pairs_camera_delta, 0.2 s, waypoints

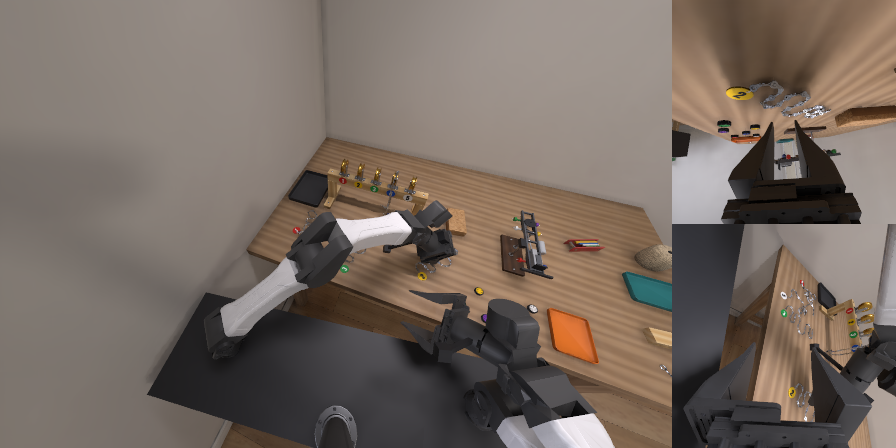R 173 197 522, -57 -17 80, 25 -97 -3, 75. L 313 112 729, 72 45 53, 9 -82 57, 28. Camera 1497, 0 -59 -81

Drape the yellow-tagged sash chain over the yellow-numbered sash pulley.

R: position x=+0 y=+0 z=+0 | L: position x=+3 y=+10 z=+16 rotation rx=-0.4 ry=+1.0 rz=+1.7
